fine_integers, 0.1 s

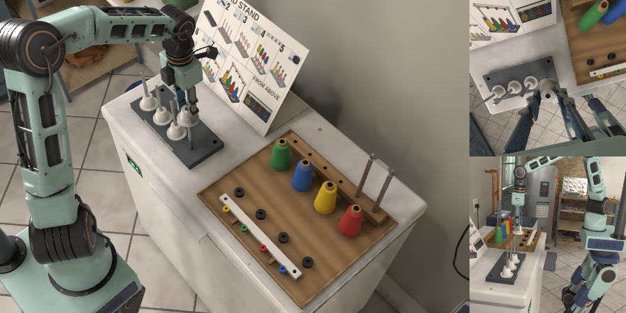R 474 159 201, 0 -1 -100, -9 -100 1, 35. Base. Camera -35 -553 1209, 40 42 -82, 72 -70 -1
47408,15863,20107,31272,-1368,16,3532,0,0,0

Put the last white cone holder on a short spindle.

47409,15863,19107,31268,-1376,25,2703,-18,16,-1
